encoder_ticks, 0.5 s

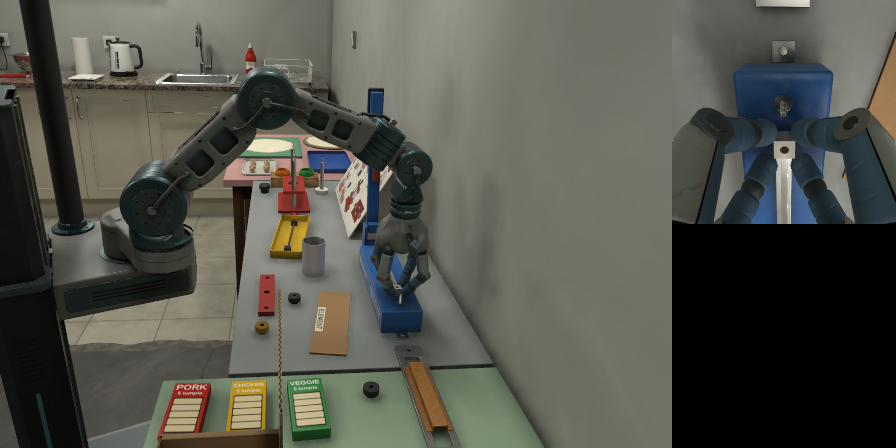R joints 80 -61 40 82 -3 59 -131, 522 -307 78, 0 2 -100, -40 91 2, 24, tips 0 -21 157, 22 0 157, 0 22 158, -22 0 157. Torso joints 568. Base. Camera -41 -1092 608, 43 82 -39, 89 -45 3
2962,1356,2499,2981,2017,2715,557,24,0,-21,157,22,0,157,0,22,158,-22,0,157,568,0,0,2048

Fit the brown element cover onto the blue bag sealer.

2944,1379,2445,2960,2009,2790,561,30,0,-24,157,24,0,157,0,25,158,-25,0,157,568,0,0,2048
